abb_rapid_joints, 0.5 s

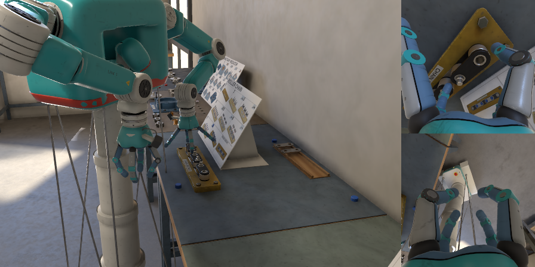R joints 73 64 -98 133 68 -67 -116, 293 -239 201, -1 0 -100, -90 -43 1, 44, tips 0 -29 123, 29 0 123, 0 29 123, -29 0 123. L joints 20 65 -89 135 -161 73 -143, 138 294 59, 4 4 -100, -61 79 1, 92, tips 0 53 123, 94 0 110, 0 -53 123, -95 0 110. Torso joints 668. Base. Camera 813 -889 597, -44 83 -34, 88 47 -1
T_ROB_R: MoveAbsJ [73.2,63.5,-98.4,133.4,68.0,-66.5,-116.2], vmax, fine, tool0;
T_ROB_R: g_MoveTo 44.4;
T_ROB_R: Set_thumb [0.0,-28.8,122.9];
T_ROB_R: Set_index [29.0,0.0,122.7];
T_ROB_R: Set_middle [0.0,29.0,122.9];
T_ROB_R: Set_ring [-28.9,0.0,122.7];
T_ROB_L: MoveAbsJ [20.3,64.9,-88.5,135.2,-160.7,73.0,-143.5], vmax, fine, tool0;
T_ROB_L: g_MoveTo 92.1;
T_ROB_L: Set_thumb [0.0,52.9,122.8];
T_ROB_L: Set_index [94.2,0.0,110.4];
T_ROB_L: Set_middle [0.0,-52.6,123.0];
T_ROB_L: Set_ring [-95.0,0.0,109.7];
Set_torso [668.1];
Set_base [0.0,0.0,0.0];

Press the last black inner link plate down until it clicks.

T_ROB_R: Set_thumb [0.0,-28.9,122.9];
T_ROB_R: Set_index [28.4,0.0,122.6];
T_ROB_R: Set_middle [0.0,28.6,122.9];
T_ROB_R: Set_ring [-29.0,0.0,122.6];
T_ROB_L: MoveAbsJ [22.4,67.5,-87.7,135.5,-154.4,68.9,-146.0], vmax, fine, tool0;
T_ROB_L: g_MoveTo 92.4;
T_ROB_L: Set_thumb [0.0,52.8,122.8];
T_ROB_L: Set_index [96.4,0.0,108.3];
T_ROB_L: Set_middle [0.0,-53.1,122.9];
T_ROB_L: Set_ring [-96.2,0.0,108.5];
Set_base [0.1,0.0,0.0];
